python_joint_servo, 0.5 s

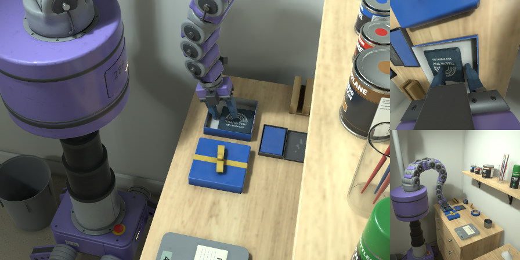R joints -42 26 28 30 5 -14 69, 418 145 28, 33 0 -94, -94 -2 -33, 50. Torso joints 370. Camera 604 -936 1212, -16 63 -76, 97 25 0
arm.servo_j([-0.727, 0.461, 0.488, 0.516, 0.096, -0.238, 1.198])
arm.gripper.move(0.050)
torso.move(0.370)

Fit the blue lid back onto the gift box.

arm.servo_j([-0.677, 0.446, 0.466, 0.526, 0.148, -0.233, 1.150])
